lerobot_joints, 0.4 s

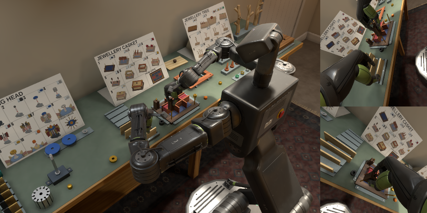R joints 90 3 -93 105 54 -94 102, 418 91 143, -2 1 -100, 100 -1 -2, 10, tips 15 28 124, 16 61 125, 7 45 63, -10 43 56, -22 42 51. L joints 73 87 -80 126 95 -48 -15, 371 279 124, -1 -1 -100, -64 77 0, 18, tips 15 -24 124, 15 -70 126, 7 -43 74, -10 -40 66, -22 -39 60. Torso joints 395. Base. Camera -391 886 1125, 56 -50 -67, -67 -74 -1
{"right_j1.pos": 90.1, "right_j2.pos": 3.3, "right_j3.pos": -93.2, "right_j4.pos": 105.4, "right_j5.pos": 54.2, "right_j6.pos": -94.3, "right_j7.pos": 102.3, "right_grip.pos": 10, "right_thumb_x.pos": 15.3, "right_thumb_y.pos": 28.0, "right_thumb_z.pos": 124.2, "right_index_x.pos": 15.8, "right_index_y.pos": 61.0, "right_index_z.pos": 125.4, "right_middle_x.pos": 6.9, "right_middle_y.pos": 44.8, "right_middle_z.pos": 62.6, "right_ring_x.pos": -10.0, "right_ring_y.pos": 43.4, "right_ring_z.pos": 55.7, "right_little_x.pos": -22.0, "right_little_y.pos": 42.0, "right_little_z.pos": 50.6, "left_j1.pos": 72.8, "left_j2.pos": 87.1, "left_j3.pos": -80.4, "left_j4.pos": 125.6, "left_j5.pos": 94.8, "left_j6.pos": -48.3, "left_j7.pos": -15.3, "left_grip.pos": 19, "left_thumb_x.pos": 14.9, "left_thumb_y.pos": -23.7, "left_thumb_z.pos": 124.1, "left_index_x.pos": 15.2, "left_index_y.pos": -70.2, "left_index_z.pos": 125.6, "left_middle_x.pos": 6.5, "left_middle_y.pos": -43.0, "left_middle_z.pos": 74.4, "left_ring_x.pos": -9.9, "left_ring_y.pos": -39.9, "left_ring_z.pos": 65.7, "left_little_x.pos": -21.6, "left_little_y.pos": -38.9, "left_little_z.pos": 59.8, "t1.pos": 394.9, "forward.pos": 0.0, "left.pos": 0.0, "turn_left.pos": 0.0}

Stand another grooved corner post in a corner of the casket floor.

{"right_j1.pos": 90.2, "right_j2.pos": 2.5, "right_j3.pos": -94.2, "right_j4.pos": 105.5, "right_j5.pos": 53.4, "right_j6.pos": -96.5, "right_j7.pos": 104.3, "right_grip.pos": 0, "right_thumb_x.pos": 16.3, "right_thumb_y.pos": 39.5, "right_thumb_z.pos": 121.0, "right_index_x.pos": 17.5, "right_index_y.pos": 49.4, "right_index_z.pos": 121.4, "right_middle_x.pos": 6.9, "right_middle_y.pos": 44.9, "right_middle_z.pos": 62.6, "right_ring_x.pos": -10.2, "right_ring_y.pos": 43.6, "right_ring_z.pos": 55.6, "right_little_x.pos": -21.3, "right_little_y.pos": 41.2, "right_little_z.pos": 51.0, "left_j1.pos": 72.8, "left_j2.pos": 87.1, "left_j3.pos": -80.4, "left_j4.pos": 125.6, "left_j5.pos": 94.8, "left_j6.pos": -48.3, "left_j7.pos": -15.3, "left_grip.pos": 19, "left_thumb_x.pos": 14.8, "left_thumb_y.pos": -23.4, "left_thumb_z.pos": 124.3, "left_index_x.pos": 15.2, "left_index_y.pos": -69.7, "left_index_z.pos": 125.6, "left_middle_x.pos": 6.5, "left_middle_y.pos": -43.1, "left_middle_z.pos": 74.6, "left_ring_x.pos": -9.9, "left_ring_y.pos": -40.0, "left_ring_z.pos": 65.2, "left_little_x.pos": -21.4, "left_little_y.pos": -38.9, "left_little_z.pos": 59.8, "t1.pos": 394.9, "forward.pos": 0.0, "left.pos": 0.1, "turn_left.pos": 0.0}
